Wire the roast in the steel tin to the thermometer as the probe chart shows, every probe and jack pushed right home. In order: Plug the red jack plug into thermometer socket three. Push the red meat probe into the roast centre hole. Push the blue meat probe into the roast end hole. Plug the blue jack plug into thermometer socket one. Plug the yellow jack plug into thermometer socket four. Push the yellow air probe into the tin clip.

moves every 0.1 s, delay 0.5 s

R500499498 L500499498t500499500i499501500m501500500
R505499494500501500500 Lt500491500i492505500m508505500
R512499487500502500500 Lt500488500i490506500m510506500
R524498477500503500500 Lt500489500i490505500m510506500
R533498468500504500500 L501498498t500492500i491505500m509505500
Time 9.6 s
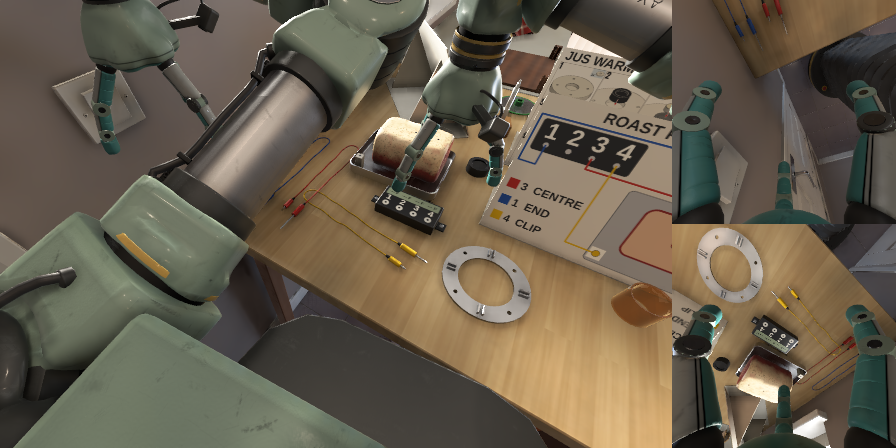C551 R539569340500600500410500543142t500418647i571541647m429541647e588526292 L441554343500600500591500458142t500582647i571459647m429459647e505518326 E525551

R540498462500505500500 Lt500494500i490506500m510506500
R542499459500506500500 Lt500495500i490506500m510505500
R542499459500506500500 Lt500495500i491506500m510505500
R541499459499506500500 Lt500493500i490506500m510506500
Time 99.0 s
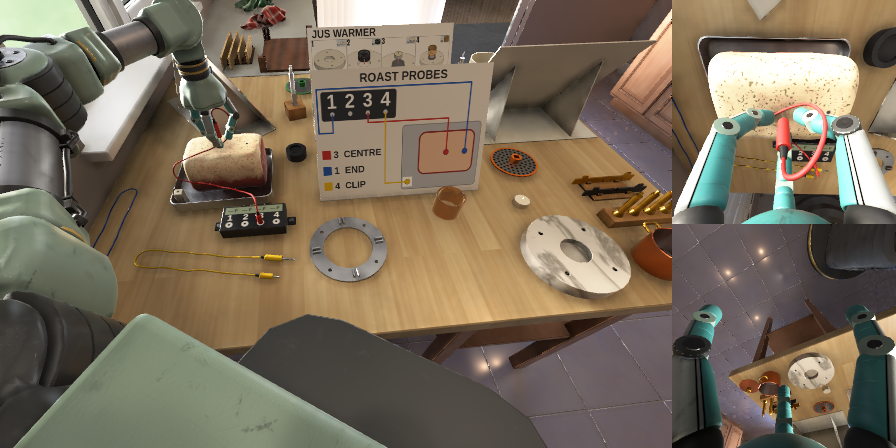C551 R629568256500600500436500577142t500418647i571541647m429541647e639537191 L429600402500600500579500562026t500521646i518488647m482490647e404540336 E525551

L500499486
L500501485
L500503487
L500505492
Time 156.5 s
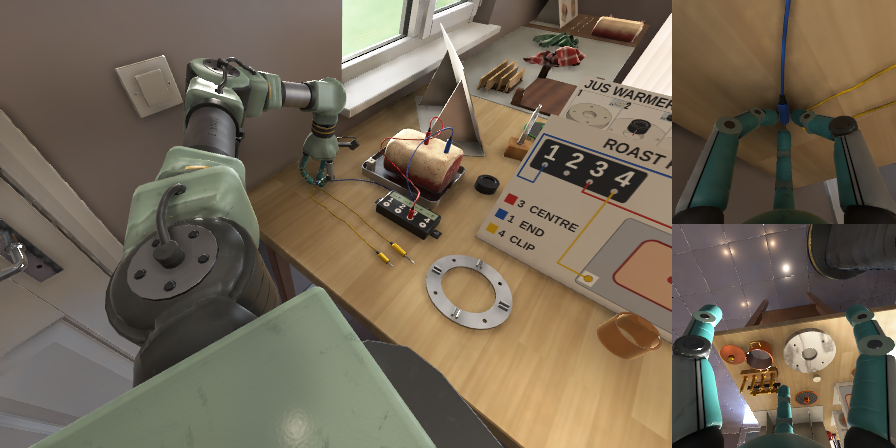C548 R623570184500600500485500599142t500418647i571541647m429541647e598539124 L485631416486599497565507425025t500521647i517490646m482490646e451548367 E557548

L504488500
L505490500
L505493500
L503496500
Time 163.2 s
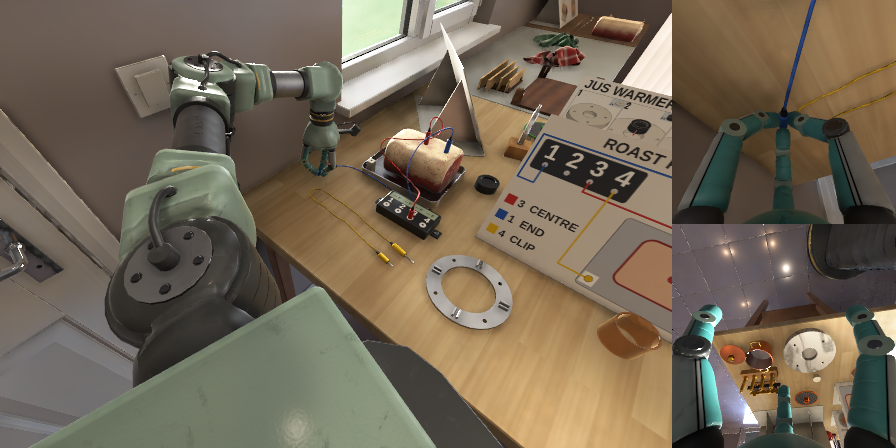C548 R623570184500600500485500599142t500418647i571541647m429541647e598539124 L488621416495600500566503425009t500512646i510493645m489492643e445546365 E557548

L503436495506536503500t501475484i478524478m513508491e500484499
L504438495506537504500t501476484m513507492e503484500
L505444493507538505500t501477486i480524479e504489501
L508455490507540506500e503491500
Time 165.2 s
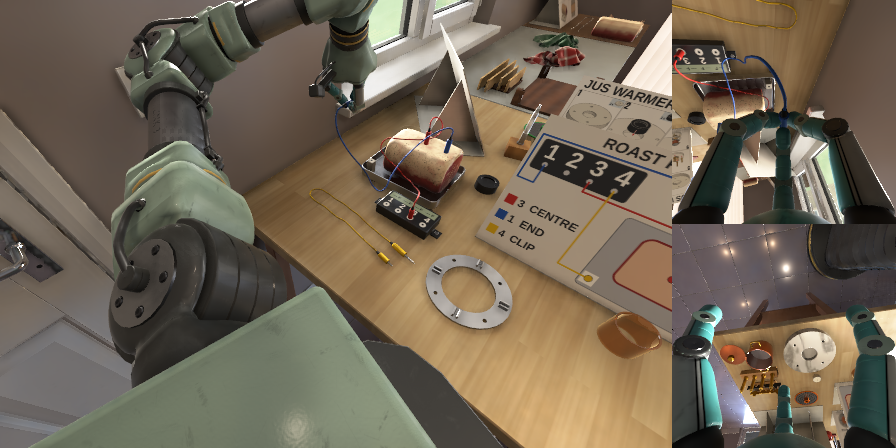C548 R623570184500600500485500599142t500418647i571541647m429541647e598539124 L508565397506588547404492526008t500511646i510494645m489493643e439538362 E557548

L515503483512535523500t502480488e514493503
L515506483512534524500t502480488e515495504
L515508484512533525500t502478487i482522483m504504498
L514514484512532526500t502478487
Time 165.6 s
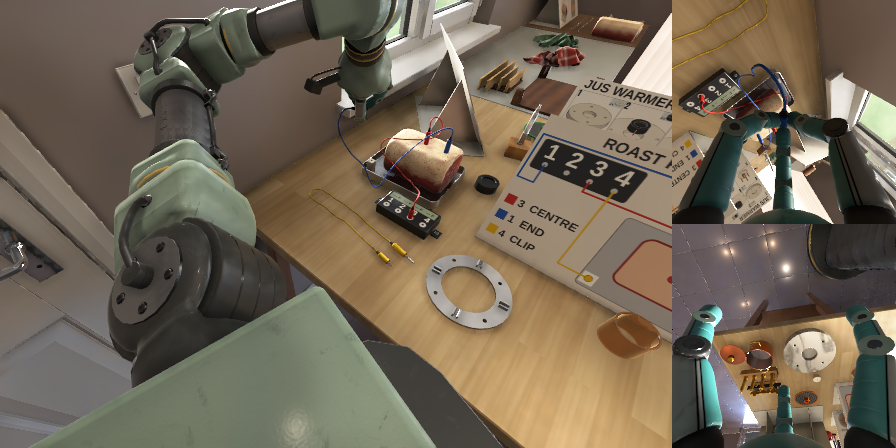C548 R623570184500600500485500599142t500418647i571541647m429541647e598539124 L514565391508582556432463563008t500512646i510493645m489493644e442537364 E557548

L513521485513531527500t502478487
L511531487513530528500t502478486i479523480m506505496
L509542489513529528500t502476484i477525477m509506495
L507553490512528528500t502476485i478525478
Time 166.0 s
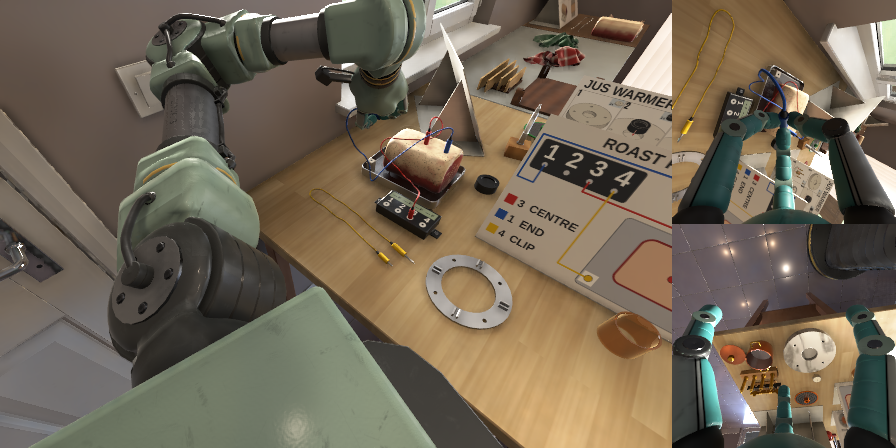C548 R623570184500600500485500599142t500418647i571541647m429541647e598539124 L520567385510575565480438576008t500511646i509493645m489493644e447536365 E557548

L506559491512526527500t502477485i480524480
L506562492512525527500t502477485m508505495
L505560492512523527500t502477485
L504555493511521525500t502479487i483523483m505504497
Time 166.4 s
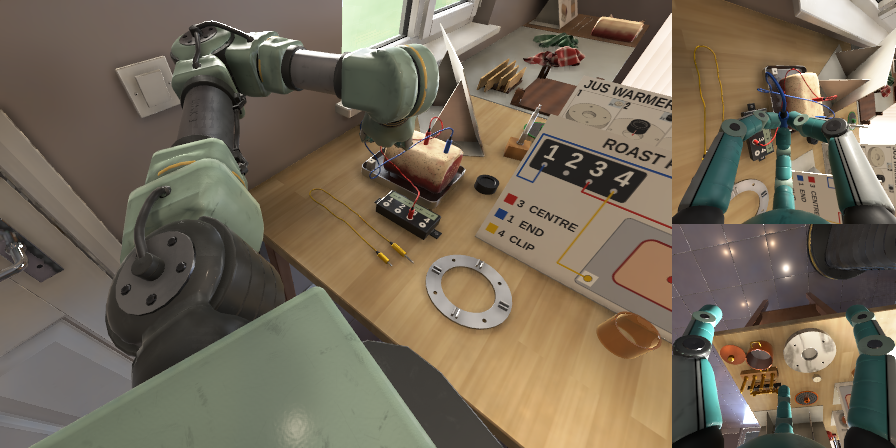C548 R623571184500600500485500599142t500418647i571541647m429541647e598539124 L525578381512568573533428562008t500511646i509493645m489493644e454539367 E557548

L504546494510517521500t502479486e524522501
L503534496507512515500t502483490i487520487m501502499
L502521497505508510500t502482490i486520486
L500509498502504505500t502481488i485521485
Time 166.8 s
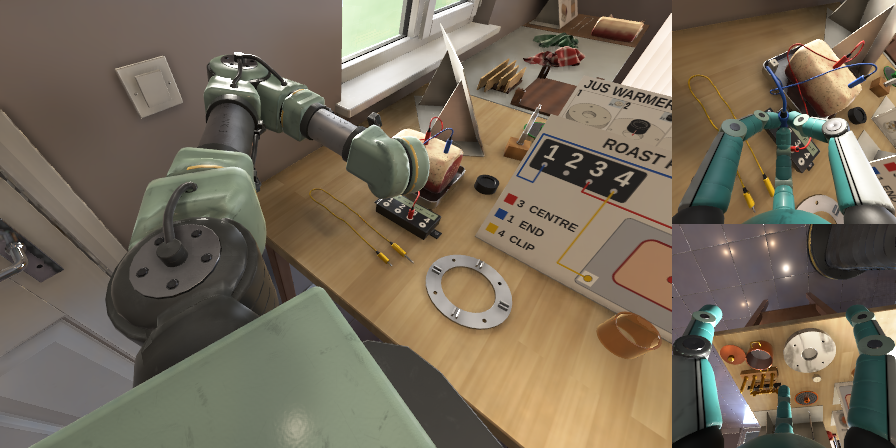C548 R623570184500600500485500599142t500418647i571541647m429541647e598539124 L528601378513560579573440534008t500511646i509493645m489493644e462550369 E557548

Lt502480488m501501499
Lt502480488
Lt502480488
Lt502480488
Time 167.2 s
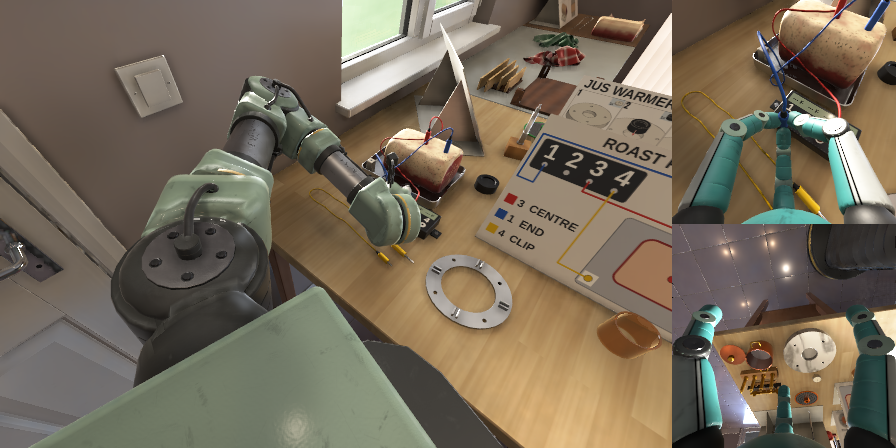C548 R623570184500600500485500599142t500418647i571541647m429541647e597539124 L529615377515555582589456514008t500512646i509493645m489493644e469557369 E557548

Lt502480488
Lt502480488
L498499500t502480488
Lt502480488
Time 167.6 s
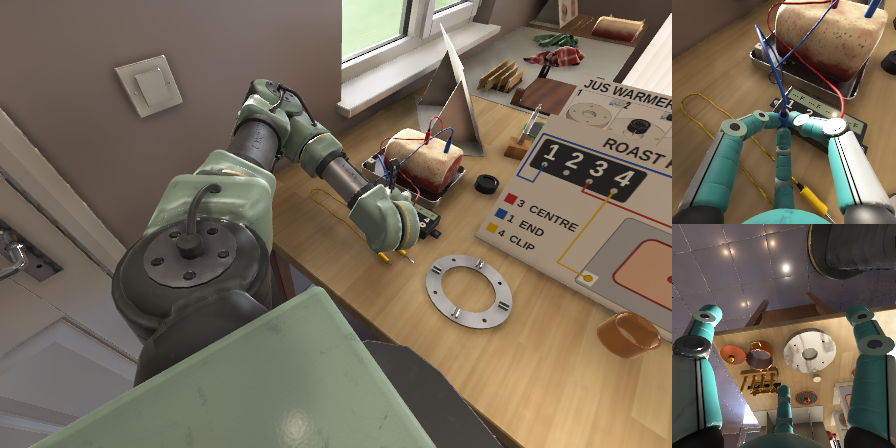C548 R623570184500600500485500599142t500418647i571541647m429541647e598539124 L529616377515555582590458512009t500511646i509493645m488493644e470557369 E557548

Lt502480488
L499499500t502480488m501501500
Lt502480488
Lt502480488
L499499500t502480488
L500499503t502480488
L501500506t502480488
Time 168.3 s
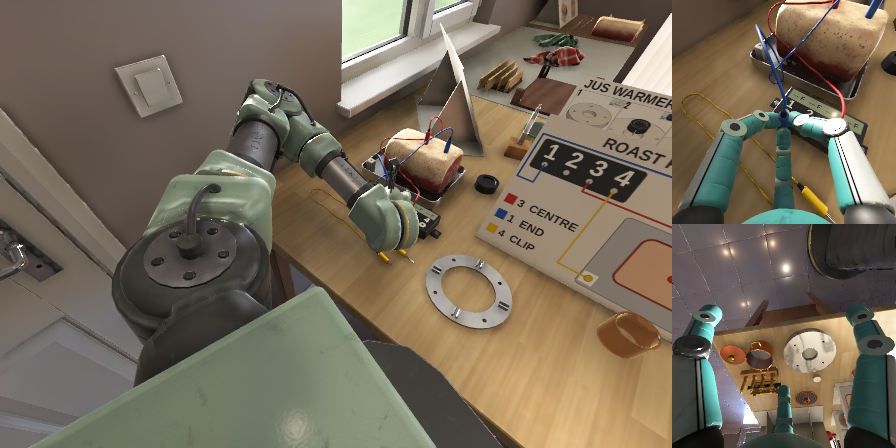C548 R623570184500600500485500599142t500418647i571541647m429541647e598539124 L529616377515555582590457512009t500511646i509493645m488493644e469557369 E557548

L502501511t502480488
L502502514t502480488
L503503516t502480488
L503504515t502480488
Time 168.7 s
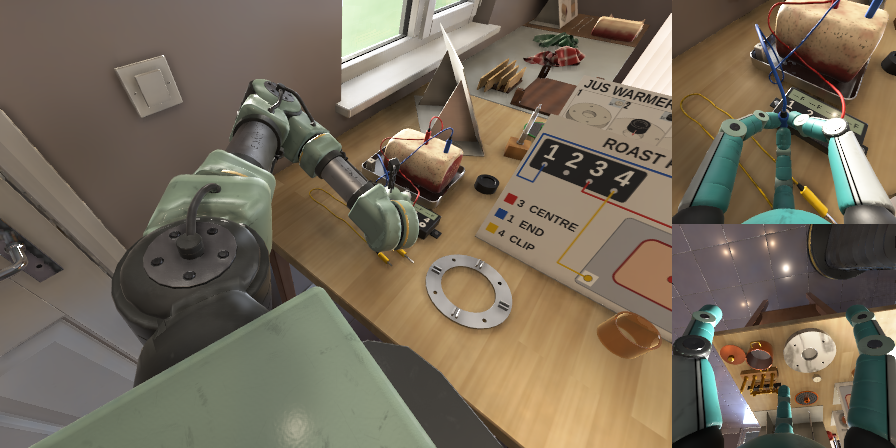C548 R623570184500600500485500599142t500418647i571541647m429541647e598539124 L529616377515555582590457512008t500511646i509493645m488493644e469557369 E557548

L502506511t502480488i484521485
L500507506t502480488
L499507502t502480488
L499506500t502480488
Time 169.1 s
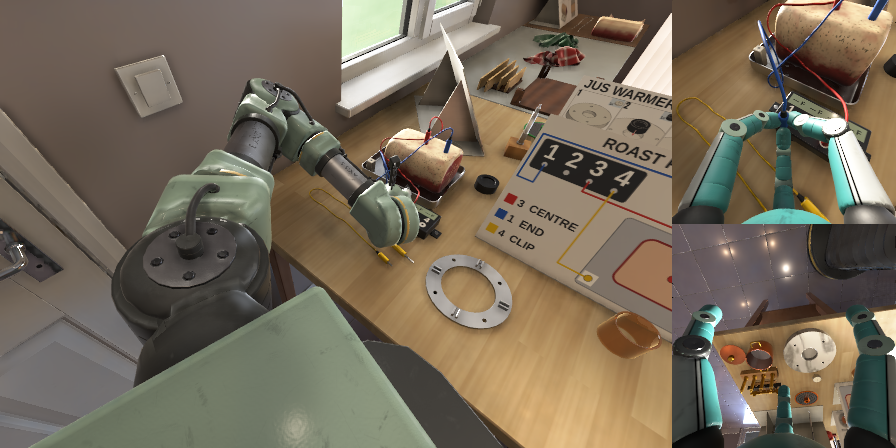C548 R623570184500600500485500599142t500418647i571541647m429541647e598539124 L530617381515555582590458512008t500511646i509493645m488493644e468557369 E557548

L499505500t502480488
L499504500t502480488
Lt502480488
Lt502480488
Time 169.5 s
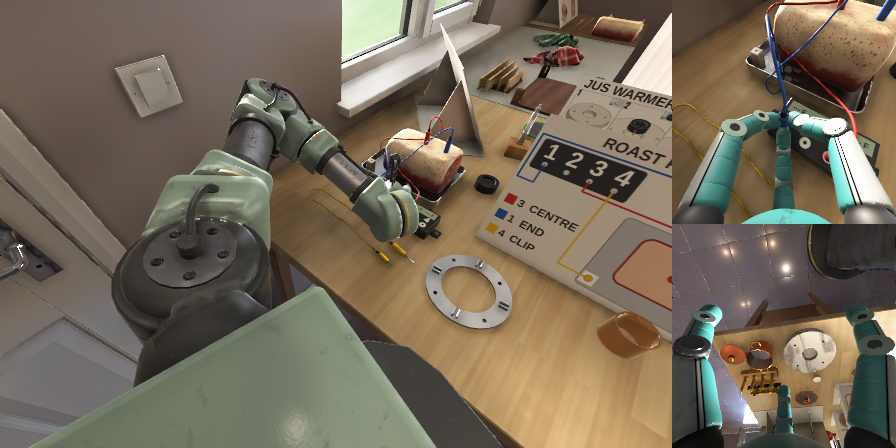C548 R623570184500600500485500599142t500418647i571541647m429541647e598539124 L531619385515555582590458512008t500511646i509493645m488493644e467557369 E557548

L499499499t502480488
Lt502480488
Lt502480488
Lt502480488
